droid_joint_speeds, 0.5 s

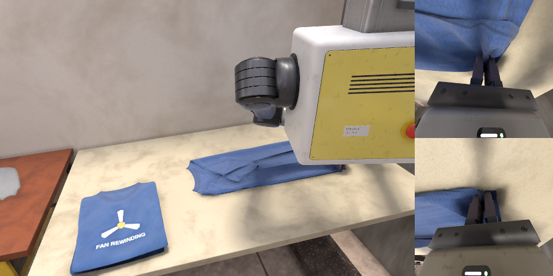R joints 73 17 -114 67 84 -57 -139, 568 -107 18, 1 0 -100, 27 -96 0, 8. L joints 55 -8 -101 76 57 -77 106, 363 -164 18, 1 -1 -100, 26 -96 1, 8. Torso joints 430. Base. Camera -579 308 688, 87 7 -49, 5 -100 -6

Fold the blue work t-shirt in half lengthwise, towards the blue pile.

[0.07, 0.00, 0.03, 0.11, 0.01, -0.09, 0.09, 0.94, 0.06, 0.09, 0.04, 0.21, 0.03, -0.11, 0.09, 0.94, 0.001, 0.000, 0.000, 0.000]
